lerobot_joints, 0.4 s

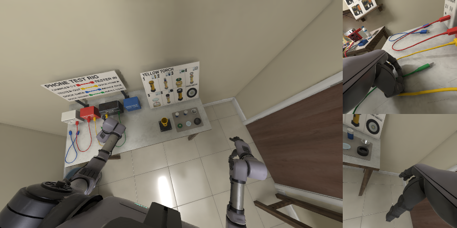R joints -18 15 121 10 -65 9, 383 -325 132, 0 0 -100, 100 0 0, 96, tips 15 -12 123, 26 105 124, 5 106 125, -16 106 122, -40 102 103. L joints -10 22 79 -4 -98 154, 223 542 -2, 6 18 -98, 88 -47 -3, 0, tips 16 -37 108, 21 -50 110, 5 -45 63, -12 -43 56, -28 -40 51. Torso joints 589. Base. Head 17 69. Camera 214 17 876, 35 11 -93, 30 -96 0
{"right_j1.pos": -18.2, "right_j2.pos": 15.3, "right_j3.pos": 121.1, "right_j4.pos": 9.6, "right_j5.pos": -65.3, "right_j6.pos": 8.6, "right_grip.pos": 100, "right_thumb_x.pos": 15.0, "right_thumb_y.pos": -12.0, "right_thumb_z.pos": 123.1, "right_index_x.pos": 25.9, "right_index_y.pos": 105.4, "right_index_z.pos": 124.4, "right_middle_x.pos": 5.0, "right_middle_y.pos": 106.2, "right_middle_z.pos": 125.3, "right_ring_x.pos": -16.1, "right_ring_y.pos": 106.2, "right_ring_z.pos": 121.7, "right_little_x.pos": -39.7, "right_little_y.pos": 102.0, "right_little_z.pos": 103.2, "left_j1.pos": -10.4, "left_j2.pos": 22.3, "left_j3.pos": 78.6, "left_j4.pos": -4.4, "left_j5.pos": -98.0, "left_j6.pos": 153.9, "left_grip.pos": 0, "left_thumb_x.pos": 16.0, "left_thumb_y.pos": -37.3, "left_thumb_z.pos": 108.2, "left_index_x.pos": 21.1, "left_index_y.pos": -50.2, "left_index_z.pos": 110.0, "left_middle_x.pos": 5.0, "left_middle_y.pos": -44.9, "left_middle_z.pos": 63.0, "left_ring_x.pos": -11.7, "left_ring_y.pos": -42.6, "left_ring_z.pos": 56.0, "left_little_x.pos": -27.7, "left_little_y.pos": -40.0, "left_little_z.pos": 50.9, "t1.pos": 589.0, "forward.pos": 0.0, "left.pos": 0.0, "turn_left.pos": 0.0, "pan.pos": 17.2, "tilt.pos": 68.6}

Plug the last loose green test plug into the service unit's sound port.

{"right_j1.pos": -18.2, "right_j2.pos": 15.2, "right_j3.pos": 121.1, "right_j4.pos": 9.6, "right_j5.pos": -65.3, "right_j6.pos": 8.6, "right_grip.pos": 100, "right_thumb_x.pos": 15.0, "right_thumb_y.pos": -11.9, "right_thumb_z.pos": 123.1, "right_index_x.pos": 25.9, "right_index_y.pos": 105.4, "right_index_z.pos": 124.4, "right_middle_x.pos": 5.0, "right_middle_y.pos": 106.2, "right_middle_z.pos": 125.3, "right_ring_x.pos": -16.1, "right_ring_y.pos": 106.2, "right_ring_z.pos": 121.8, "right_little_x.pos": -39.7, "right_little_y.pos": 102.0, "right_little_z.pos": 103.2, "left_j1.pos": -14.3, "left_j2.pos": 20.4, "left_j3.pos": 83.1, "left_j4.pos": -8.2, "left_j5.pos": -96.9, "left_j6.pos": 151.5, "left_grip.pos": 0, "left_thumb_x.pos": 16.2, "left_thumb_y.pos": -41.9, "left_thumb_z.pos": 106.0, "left_index_x.pos": 21.1, "left_index_y.pos": -45.0, "left_index_z.pos": 106.7, "left_middle_x.pos": 5.0, "left_middle_y.pos": -44.7, "left_middle_z.pos": 63.1, "left_ring_x.pos": -11.7, "left_ring_y.pos": -42.6, "left_ring_z.pos": 56.6, "left_little_x.pos": -27.4, "left_little_y.pos": -39.6, "left_little_z.pos": 50.9, "t1.pos": 589.1, "forward.pos": 0.1, "left.pos": 0.1, "turn_left.pos": 0.0, "pan.pos": 17.2, "tilt.pos": 68.6}
